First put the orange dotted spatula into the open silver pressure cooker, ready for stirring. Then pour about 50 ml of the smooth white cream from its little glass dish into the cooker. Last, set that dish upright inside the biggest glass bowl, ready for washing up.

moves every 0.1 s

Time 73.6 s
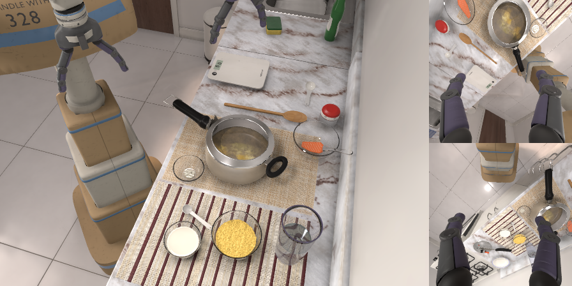C552 R430635406500600500589500546126t500426646i500574647e379557388 L517630442500600500411500454126t500575646i500426647e509545496

R498499501 L498498501t500499500i500501500
L500498500t500488500i500512500
L502497499i500512500
L502497498t500490500i500511500
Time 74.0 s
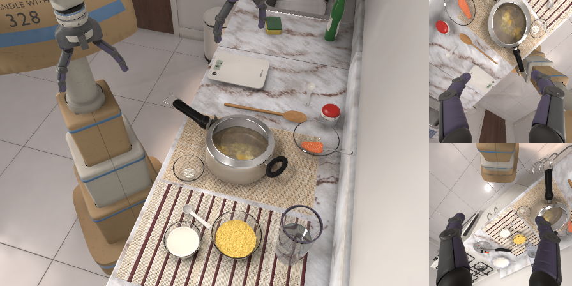C552 R430635406500600500589500546126t500426646i500574647e379557388 L518629442500600500411500454109t500563646i500437647e509545495

Lt500493500i500511500
Lt500494500i500511500
Lt500495500i500511500
Lt500494500i500511500
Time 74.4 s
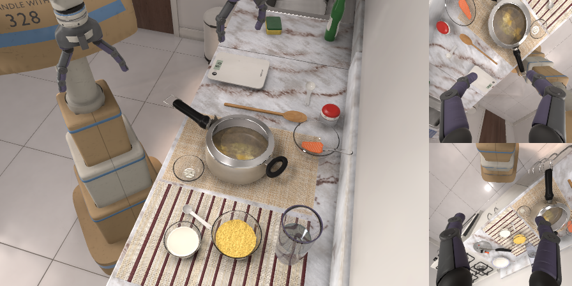C552 R430635406500600500589500546126t500426646i500574647e379557388 L518629442500600500411500454089t500556646i500450647e509545495

Lt500493500i500511500
L497498501t500492500i500511500
L496497501t500492500i500512500
Lt500492500i500512500
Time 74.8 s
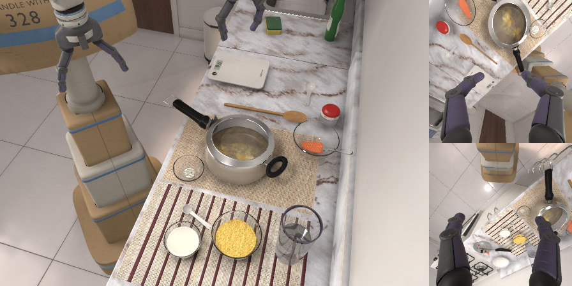C552 R430635406500600500589500546126t500426646i500574647e379557388 L518629442500600500411500454066t500546647i500464647e508545495

Lt500492500i500512500
L498498501t500493500i500513500
Lt500489500i500506500
Lt500488500i500506500
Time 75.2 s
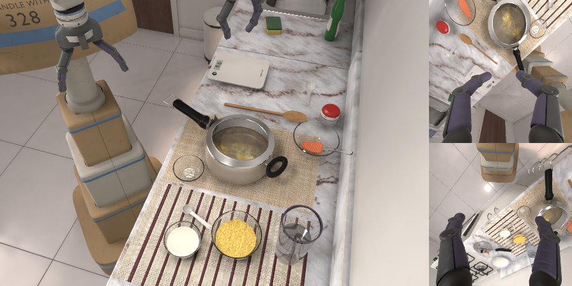C552 R430635406500600500589500546126t500426646i500574647e379557388 L518629442500600500411500454042t500534647i500476647e508545495

Lt500487500
L499498501t500498499i500505499
L502496503499498499500t500490497i500517494
L506494504497497499500t500497499i500503499
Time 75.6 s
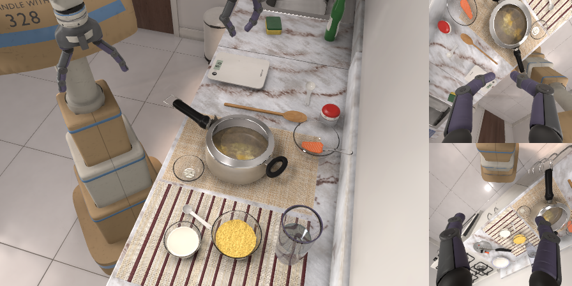C552 R430635406500600500589500546126t500426646i500574647e379557388 L519628442501600499412500452020t500523645i500486644e508545496

L509493505496496499500t500489498i500510497
L513491508495494498500t500500501i500491502e499501514
L516490510494492498500i500492502e498501518
L518489511493491498500e498504521
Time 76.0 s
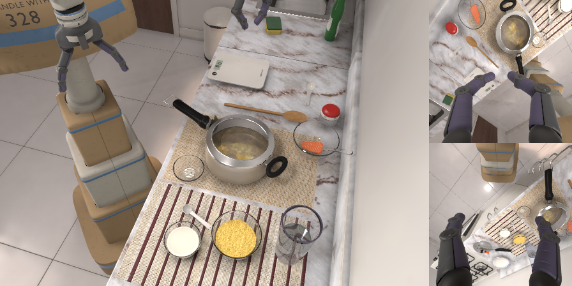C552 R430635406500600500589500546126t500426646i500574647e379557388 L526625445503600490417497444024t500521645i500481646e508546504

L520490513492491498500e499507524
L521491515491490499500e499509526
L521492517490489499500e500513527
L521494518490489499500e500517528
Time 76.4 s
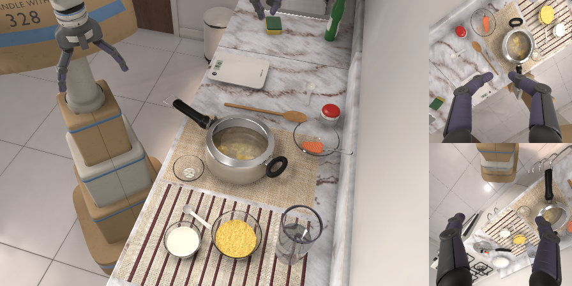C552 R430635406500600500589500546126t500426646i500574647e379557388 L536622451506597477427488433027t500522646i500479646e508550516

L520497517490490500500e501519526
L519501516489490501500e502523526
L517505514489490502500
L514508510489491503500
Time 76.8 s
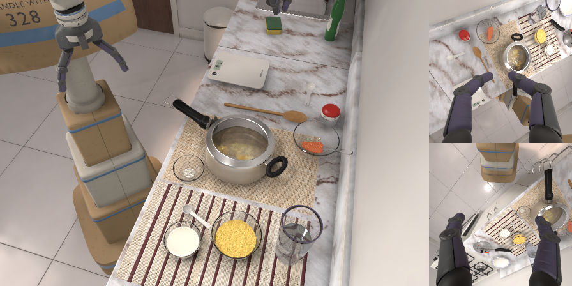C552 R430635406500600500589500546126t500426646i500574647e379557388 L545623457507592461438474426027t500522646i500479646e509561528

L512511506489493504500e506532516
L510513500489495504500e508535511
L507515494490496503500e509535506
L505515488491498503500e511534500
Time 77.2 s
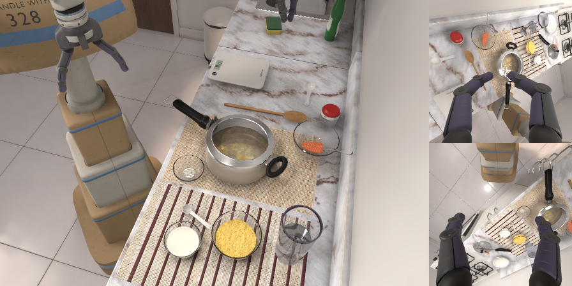C552 R430635406500600500589500546126t500426646i500574647e379557388 L550630456505585447446458427027t500522646i500479646e511575534

L503513482492500503500e513532494
L501512476493501503500e514528490
L500509473494502501500e514524485
L499505470495504500500e515520481
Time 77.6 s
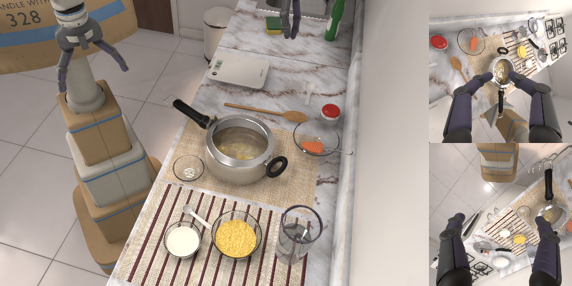C552 R430635406500600500589500546126t500426646i500574647e379557388 L551635444500579439446448434027t500522646i500479646e517588530

L498500468496505498500e515514478
L498496468497505496500
L498492468497505495500
L499488471498505494500e510501475
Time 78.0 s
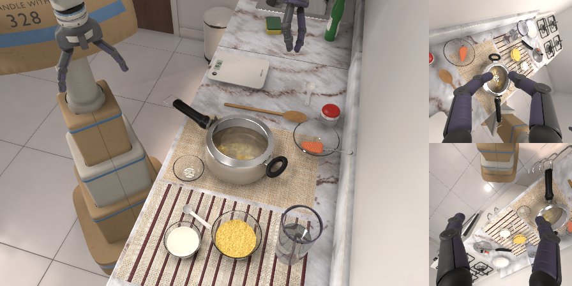C552 R430635406500600500589500546126t500426646i500574647e379557388 L551634430499576435438449441027t500522646i500479646e522592520

L501484473500505493500e509498474
Re503500503 L502482477500504492500e506486479
L504480480501503491500e504483483
L506474483501502489500e503480482
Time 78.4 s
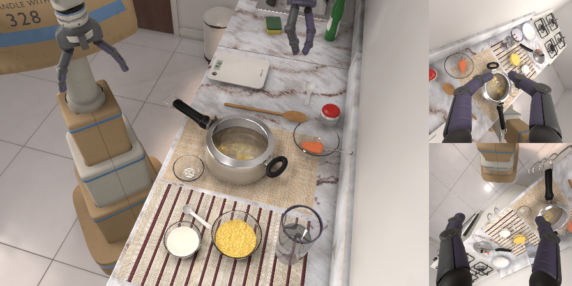C552 R430635406500600500589500546126t500426646i500574647e379557388 L553626420504577436429457444027t500522646i500479646e525588511

L507473487501502489500e501480486
L507476491501501490500e500481488
L507477494502500491500e499483490
L506478496502499491500e499485490
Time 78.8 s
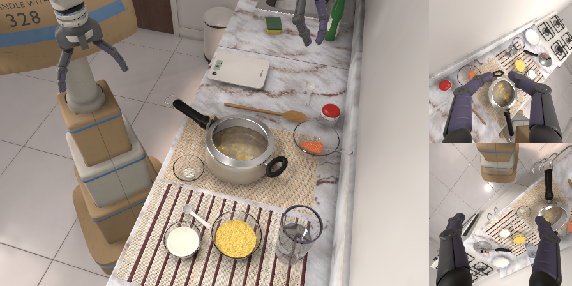C552 R430635406500600500589500546126t500426646i500574647e379557388 L557617416514577437423469444027t500522646i500479646e525580506

L506479498501499492500e498486494
L506482500501499493500e498488495
L504484501501499494500e498489496
L503487501501499496500e498491497
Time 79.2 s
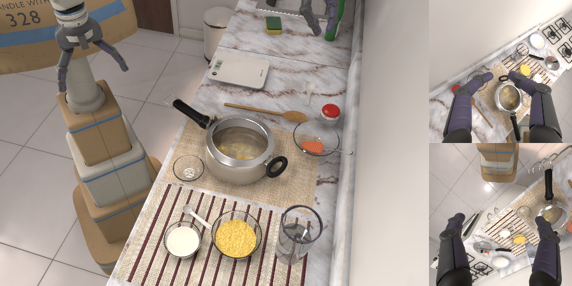C552 R430635406500600500589500546126t500426646i500574647e379557388 L561610415522576439421477443027t500522646i500479646e524574504

L501491501500499497500e499494497
L499495501
L498497501
hold
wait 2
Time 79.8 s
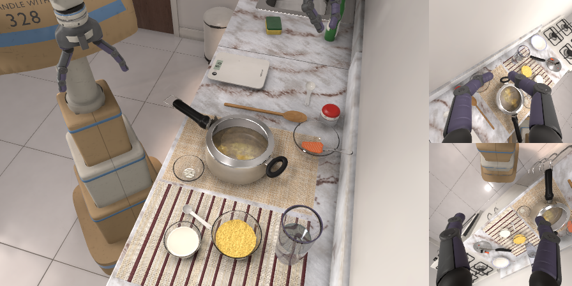C552 R430635406500600500589500546126t500426646i500574647e379557388 L562608416524575439421479442027t500522646i500479646e524573504

R497503500e503508500 L498502500e501506496
R497508500e504516499 L498508500e502514495
R498514501e504521500 L498514501e502521495
R499519501e503522501 L498518501e502525495
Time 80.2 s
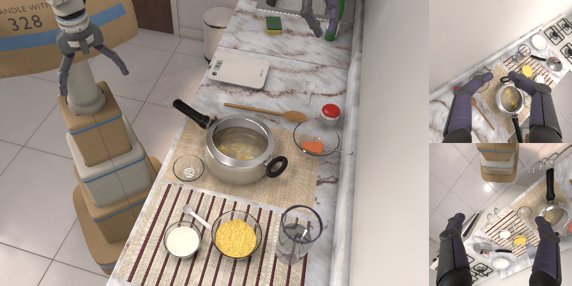C552 R430639405500600500589500546126t500426646i500574647e380563387 L562612415524575439421479442027t500522646i500479646e524579503

R498523501e503524501 L498522501e503528496
R498524501e502524500 L498523501e502527497
R498522501e502522501 L497521500e502525497
R497520500e502521501 L497520500e502524496
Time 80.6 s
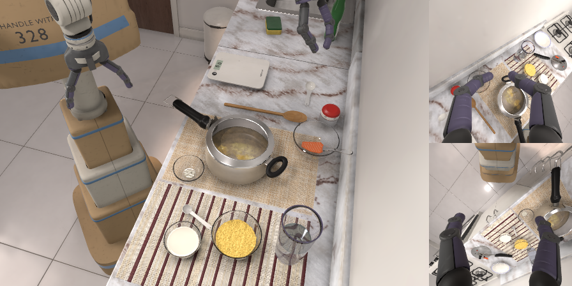C552 R430649406500600500589500546126t500426646i500574647e380573387 L562623416524575439421479442027t500522646i500479646e525591502

R497518500e501520501 L498518501e501522496
R498518501e502520502 L498517501e501522496
R498518501e502520502 L498517501e501522496
R498518501e502520502 L498517500e501521496
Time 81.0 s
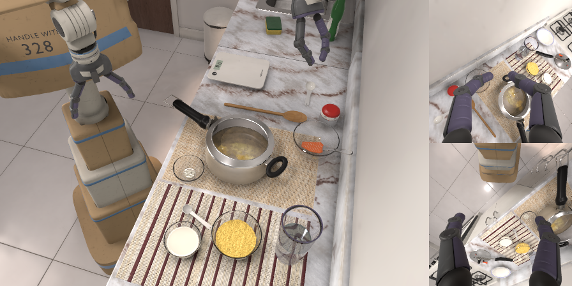C552 R430658406500600500589500546126t500426646i500574647e380582386 L562632416524575439421479442027t500522646i500479646e526601502

R498519501e502520502 L498518500e501522496
R498518501e502520502 L498518501e501521496
R498517500e502519502 L498517501e501520497
R498518500e502520501 L497518500e501520497
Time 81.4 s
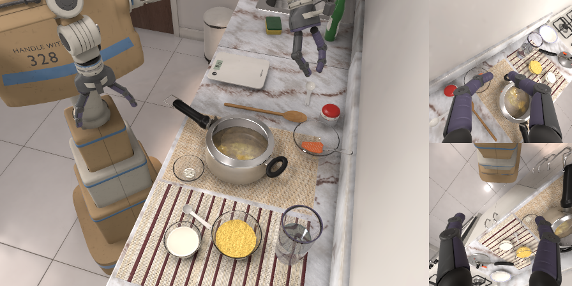C552 R430667406500600500589500546126t500426646i500574647e380591386 L562641416524575439421479442027t500522646i500479646e526610501

R498518501e502519501 L497517500e500519498
R498517501e501519502 L498516501e500518498
R498519501e501521501 L498518501e500520498
R498520500e502522501 L498519501e500521498
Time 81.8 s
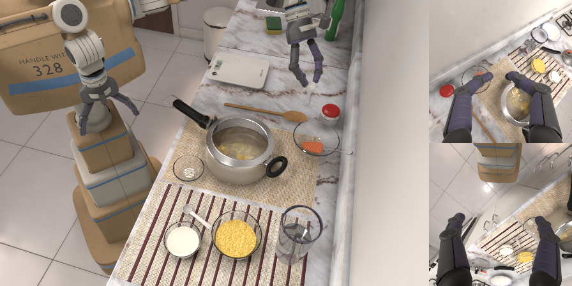C552 R430676406500600500589500546126t500426646i500574647e380599386 L561649416524575439421479442027t500522646i500479646e526619501

R498517500e501520502 L498517501e500519497
R498514501e501517503 L498513501e500518496
R498508501e501512503 L498507500e500512496
hold
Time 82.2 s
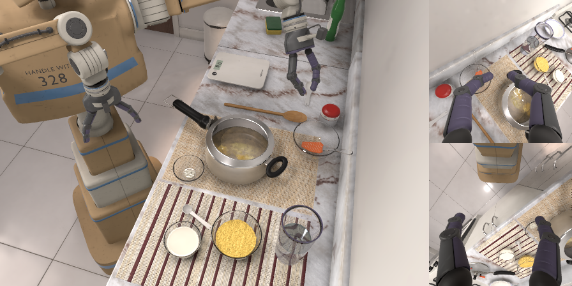C552 R430682406500600500589500546126t500426646i500574647e380606387 L562656416524575439421479442027t500522646i500479646e526626500

R498500500
hold
hold
R498500501
hold
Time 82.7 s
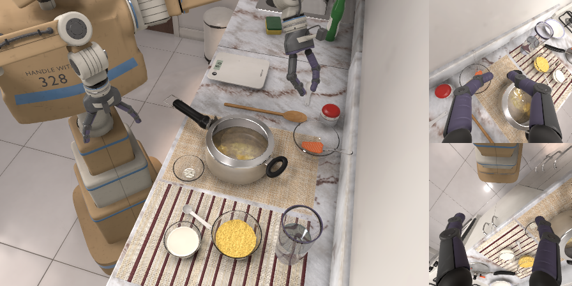C552 R430682405500600500589500546126t500426646i500574647e380607387 L561656415524575439421479442027t500522646i500479646e526626500

L499501500502499499500
L501504498504498498500
L504508495506496496500
L506511493508493495500
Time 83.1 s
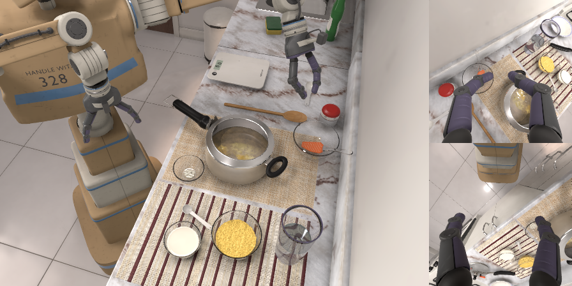C552 R430682406500600500589500546126t500426646i500574647e380607386 L563658414529578444422484439027t500522646i500479646e526625497

L508515491511491493500e498486475
L509517490513490492500e495481471
L510517490513490492500e494484465
L510518490513490492500e492487459
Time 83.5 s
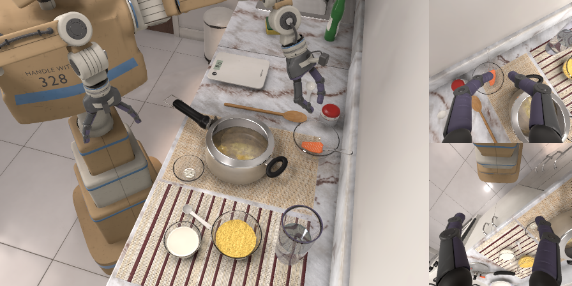C552 R430682405500600500589500546126t500426646i500574647e380607386 L568666410544582464431505427027t500522646i500479646e524619485

L511519491513490492500e489488456
L511519491512491492500e487493455
L510520493509493493500
L510523494507495495500
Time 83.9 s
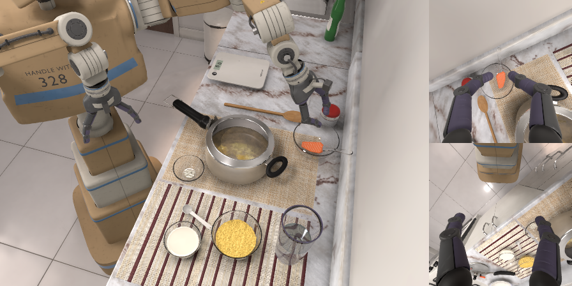C552 R430682405500600500589500546126t500426646i500574647e380607387 L574676407557581485443525422027t500522646i500479646e519616467

L510525497504497497500
L509526498
L508523499
L506519500500500500500
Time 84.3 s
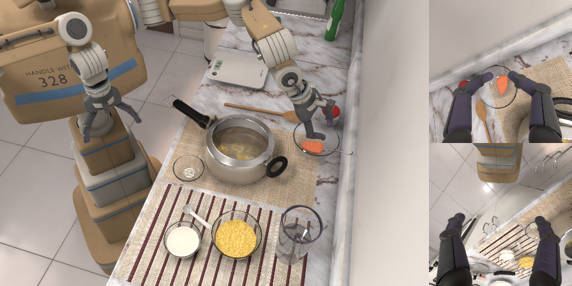C552 R430682406500600500589500546126t500426646i500574647e380607387 L579687405559580490446529421027t500522646i500479646e519622461

L504514501
L501507500
hold
L498499501
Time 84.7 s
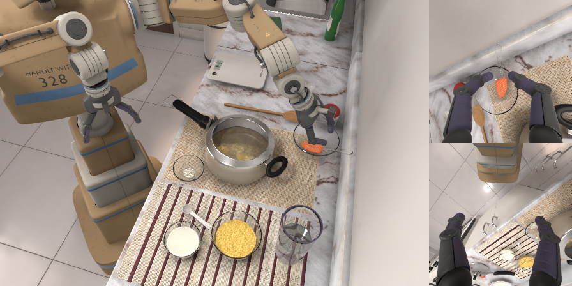C552 R430682405500600500589500546126t500426646i500574647e380607387 L581692405559580490446530421027t500522646i500479646e519625460

hold
hold
L500500500
L502503500
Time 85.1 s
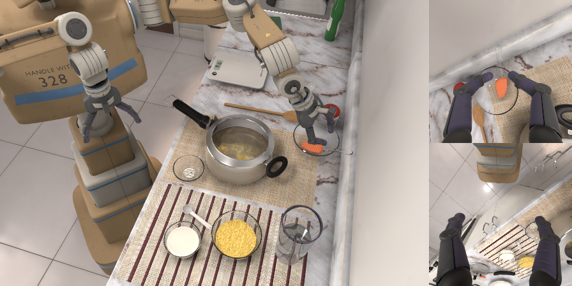C552 R430682406500600500589500546126t500426646i500574647e380607387 L581692405559580490446529421027t500522646i500479646e519625460

L505506500
L508509499500499499500
L511513498
L513515498501500499500
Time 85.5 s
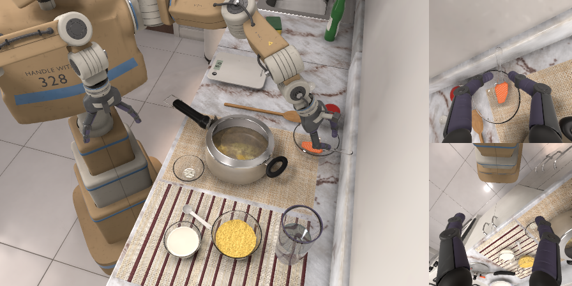C552 R430682406500600500589500546126t500426646i500574647e380607387 L586697404559580491447530421027t500522646i500479646e518629456

L512514499501500499500
L510513499
L508511500
L506509500
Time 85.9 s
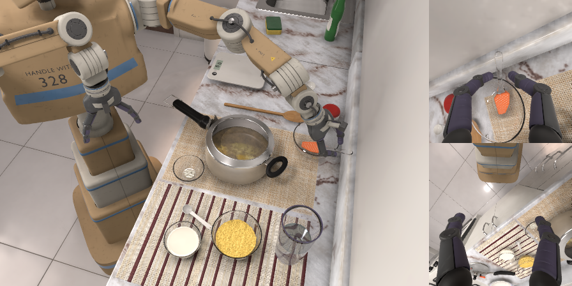C552 R430682405500600500589500546126t500426646i500574647e380607387 L591704403560580492447531421027t500522646i500479646e515636450

L504506500
L502504501
L500502502
L498501502
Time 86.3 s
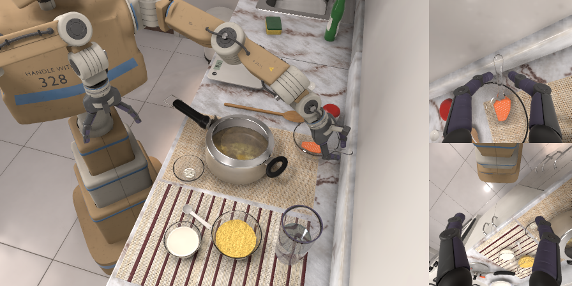C552 R430682405500600500589500546126t500426646i500574647e380607387 L594707402560580491447531421027t500522646i500479646e511642445

L497499502500500499500
hold
hold
Lt500496500i500504500
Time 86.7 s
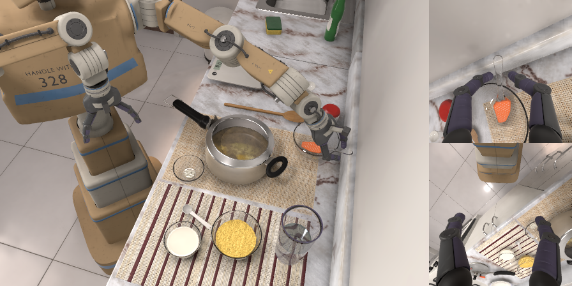C552 R430682406500600500589500546126t500426646i500574647e380607387 L594707402560579491447531421027t500522646i500479646e511642444

hold
Lt500496500i500504500
Lt500496500i500504500
Lt500496500i500504500
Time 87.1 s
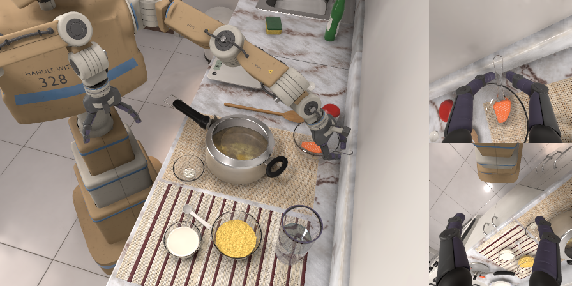C552 R430682406500600500589500546126t500426646i500574647e380607387 L594707402560579491447531421017t500517646i500483646e511642444

Lt500496500i500504500
Lt500496500i500505500
Lt500496500i500505500
Lt500499500i500501499
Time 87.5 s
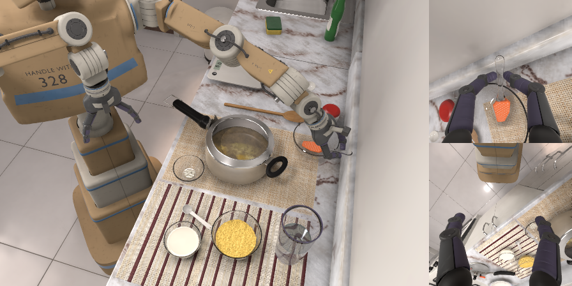C552 R430682406500600500589500546126t500426646i500574647e380607387 L594707402560579491447531421010t500513646i500486647e511642444

Lt500497498i500506497
Lt500496498i500509496
Lt500495498
hold
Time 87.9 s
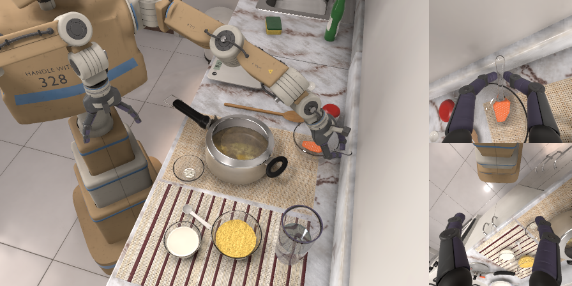C552 R430682406500600500589500546126t500426646i500574647e380607387 L594707402560579491447531421008t500513645i500488646e511642444

Li500507498
hold
hold
hold
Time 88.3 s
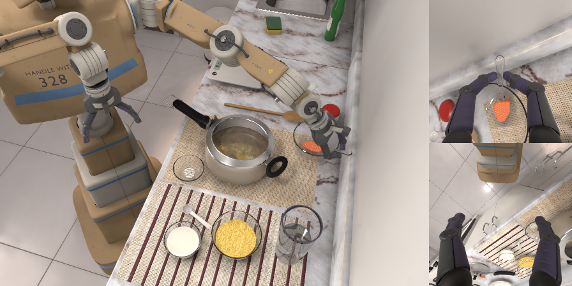C552 R430682406500600500589500546126t500426646i500574647e380607387 L594707402560579491447531421008t500512645i500488646e511642444

L495496504
L493493504
L491487504
L488480504499500500500
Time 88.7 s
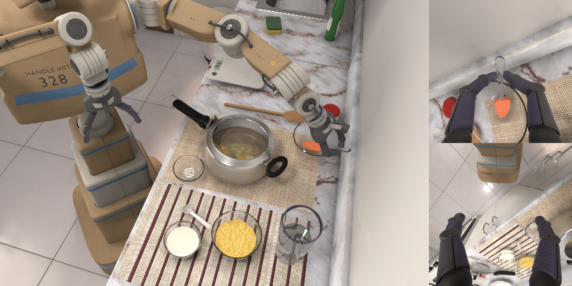C552 R430682406500600500589500546126t500426646i500574647e380607387 L592704403560579491448531421008t500512645i500488646e514638448

L485471503498501500500
L484464502497502500500
L484461500496502501500
L483457499496502501500
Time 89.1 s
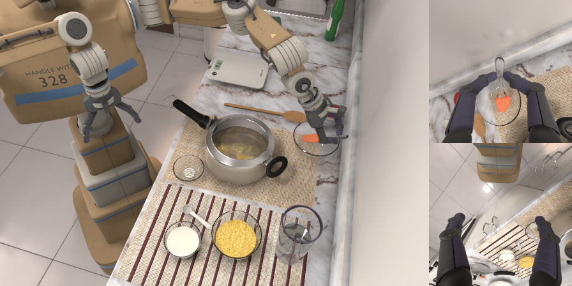C552 R430682406500600500589500546126t500426646i500574647e380607387 L586688402560579485445527421008t500512645i500488646e518626459

L481458499495503501500
L478461498495503501500
L473469498495503500500
L468476497494504500500
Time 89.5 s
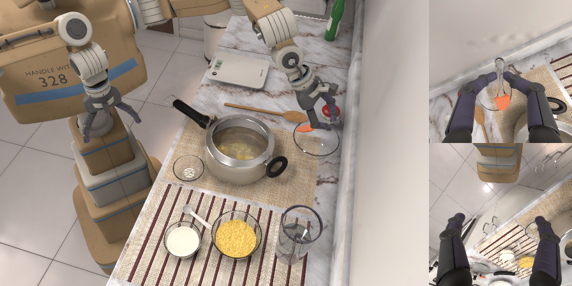C552 R430682406500600500589500546126t500426646i500574647e380607387 L576673401559577476441520422008t500512645i500488646e520617468

L462484497493504501500
L457490496493504501500e501492517
L454493496493504501500e498488514
L452495496493504502500e499491512
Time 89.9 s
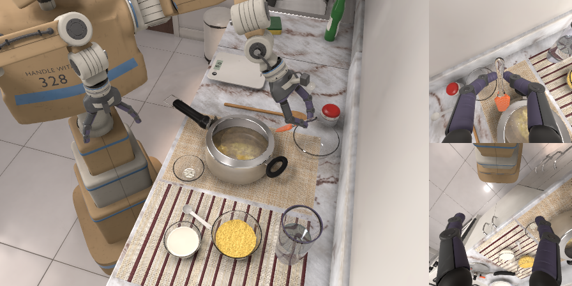C552 R430682406500600500589500546126t500426646i500574647e380607387 L558669399556574464436511424008t500512645i500488646e521613476

L452495496492505502500e498492509
L455495496493505501500e496490506
L460496497494504501500e496492501
L467496497495503501500
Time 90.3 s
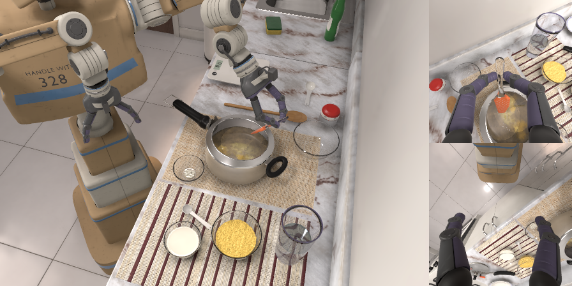C552 R430682406500600500589500546126t500426646i500574647e380607387 L540667398553570452431503427008t500512645i500488646e519609480

L475497497497502501500
L484498499498501501500e497495498
L492499500
hold
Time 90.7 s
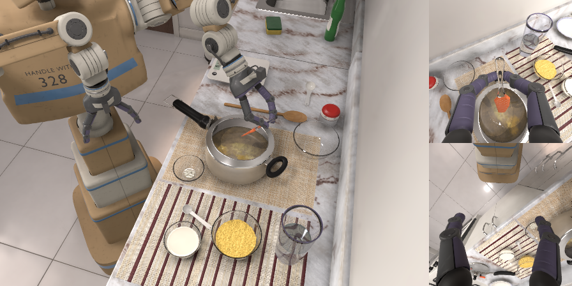C552 R430682406500600500589500546126t500426646i500574647e381607387 L535667397552569450430500428008t500512645i500488646e518607479

hold
hold
L498502500
L498507500
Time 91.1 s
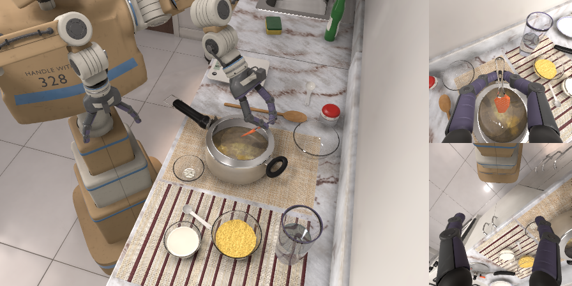C552 R430682406500600500589500546126t500426646i500574647e380607387 L535668397552569450430500428008t500512645i500488646e518607479

L499515500
L499522500501499500500
L499528499
L499531499501499500500
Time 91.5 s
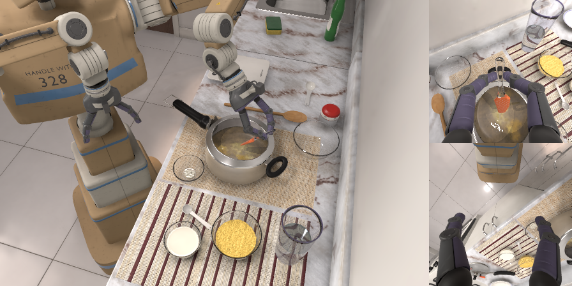C552 R430682405500600500589500546126t500426646i500574647e380607387 L535680397552570451431501427008t500512645i500488646e520612476

L499530500
L498526500
L498520500500500501500
L498515500e500506493
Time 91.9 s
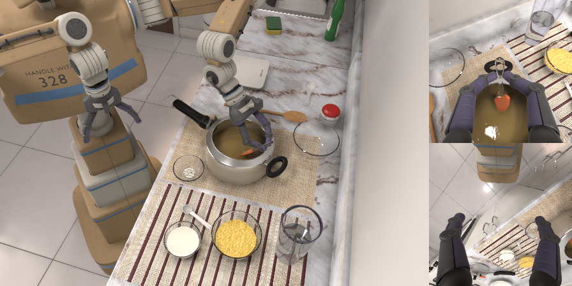C552 R430682406500600500589500546126t500426646i500574647e380607387 L535691396552571452432501427008t500512645i500488646e521618472

L499511501500500500500e500504495
L499507501
L498505501
L498502501
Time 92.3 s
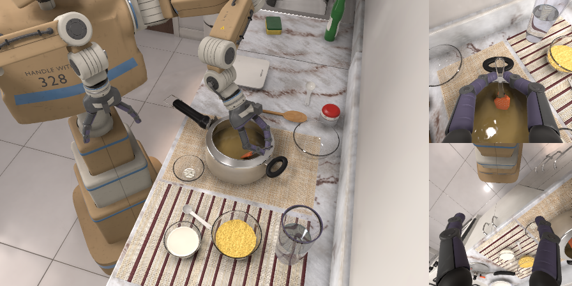C552 R430682406500600500589500546126t500426646i500574647e380607387 L535695396552571452432501427008t500512645i500488646e521619471

hold
L498499500t500497499i500506498
Lt500499499i500502499
Lt500501500i500499500
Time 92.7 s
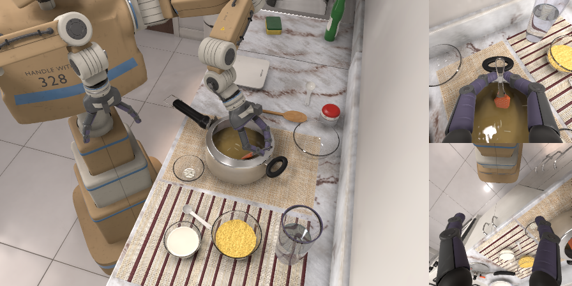C552 R430682406500600500589500546126t500426646i500574647e380607387 L535695396552571452432501427009t500513645i500487646e521619471

Lt500503500i500497500
Lt500505500i500495500
Lt500508500i500492500
Lt500505500i500494500
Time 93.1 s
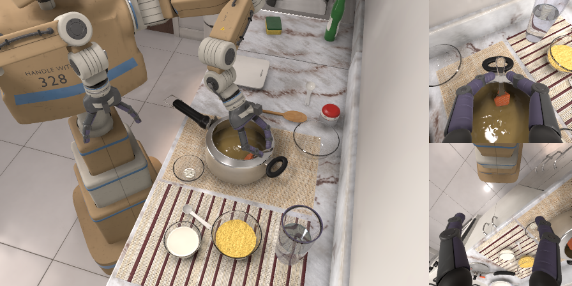C552 R430682406500600500589500546126t500426646i500574647e380607387 L535695396552571452432501427022t500520646i500481647e522619471

hold
hold
hold
Lt500501500
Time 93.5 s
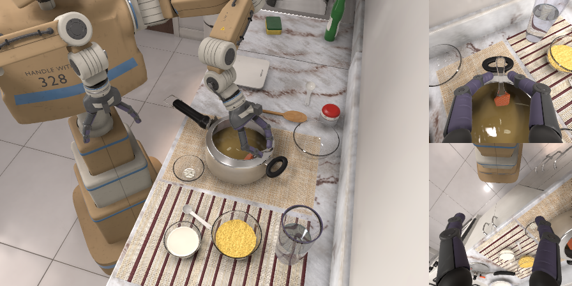C552 R430682406500600500589500546126t500426646i500574647e380607387 L535695396552571452432501427025t500521646i500479647e522619471

hold
L498496501t500505500i500495500
L497494502
L495490504
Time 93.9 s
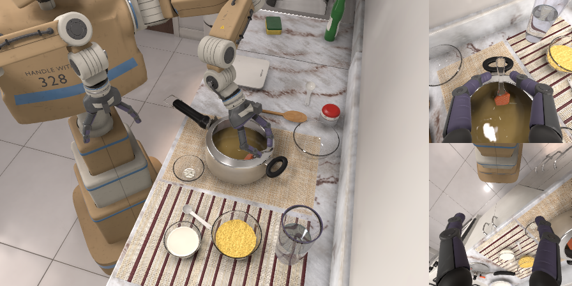C552 R430682406500600500589500546126t500426646i500574647e380607387 L535694397552571452432501427034t500525646i500475647e521619471

L493486505i500499500
L491482507
L490478508
L488478506t500512500i500488500
